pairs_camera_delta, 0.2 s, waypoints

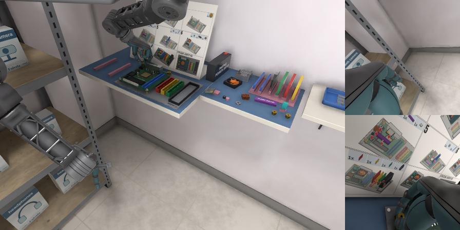R -143 -253 1005, -1 77 64, 94 -20 26, 5, tips 16 37 123, 24 56 125, 5 58 124, -10 42 56. L -309 241 852, -1 77 64, 34 60 -72, 96, tips 15 12 123, 21 -106 124, 4 -106 125, -13 -107 122. Camera 1364, 0 -77 -64

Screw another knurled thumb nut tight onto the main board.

R: position x=+1 y=+1 z=-1 rotation rx=+0.0 ry=-1.9 rz=-1.6 grip=-5 thumb thumb_x=+0 thumb_y=+2 thumb_z=-1 index index_x=-2 index_y=-1 index_z=-1 middle middle_x=+0 middle_y=-1 middle_z=+0 ring ring_x=+0 ring_y=+0 ring_z=+1 | L: position x=+1 y=+1 z=-1
